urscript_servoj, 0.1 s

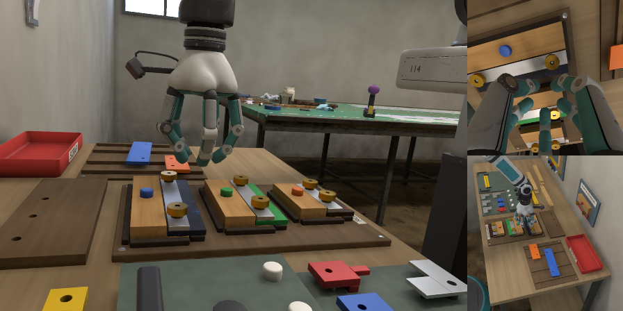R joints -3 40 102 0 38 160, 595 34 74, -1 0 -100, -92 -39 0, 37, tips 0 -27 147, 25 -8 146, 16 21 146, -16 21 146, -25 -8 146. Torso joints 782. Base. Camera 672 543 195, -24 -94 -23, -97 23 8
servoj([-0.0599, 0.7024, 1.7837, 0.0061, 0.6587, 2.7950])
rq_move(195)
set_thumb([0.000, -0.027, 0.147])
set_index([0.025, -0.008, 0.146])
set_middle([0.016, 0.021, 0.146])
set_ring([-0.016, 0.021, 0.146])
set_little([-0.025, -0.008, 0.146])
set_torso([0.782])
set_base([0.000, 0.000, 0.0000])

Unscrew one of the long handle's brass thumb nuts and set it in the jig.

servoj([-0.0562, 0.7116, 1.7802, -0.0023, 0.6463, 2.9201])
set_thumb([0.000, -0.026, 0.147])
set_index([0.026, -0.008, 0.146])
set_middle([0.016, 0.022, 0.146])
set_ring([-0.016, 0.022, 0.146])
set_little([-0.025, -0.008, 0.147])
set_base([0.000, 0.000, 0.0001])
